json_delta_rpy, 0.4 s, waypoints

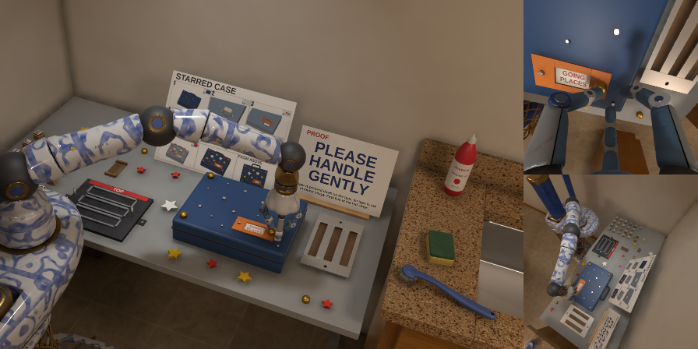R 332 -571 116, 1 2 -100, -34 -94 -2, 30, tips 0 -21 145, 21 12 146, -21 12 147. Base. Camera -786 -723 1215, 76 15 -63, 26 -96 9

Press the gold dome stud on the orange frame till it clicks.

{"arm": {"position": {"x": 0.0, "y": 0.0, "z": 10.0}, "rotation": {"roll": -0.1, "pitch": 0.3, "yaw": -0.1}, "grip": 0.24, "thumb": {"thumb_x": 0.0, "thumb_y": -6.1, "thumb_z": 3.1}, "index": {"index_x": 0.5, "index_y": 0.1, "index_z": 0.9}, "middle": {"middle_x": 0.0, "middle_y": -0.3, "middle_z": 0.0}}, "base": {"forward": 0.2, "left": 0.0, "turn_left": 0.0}}
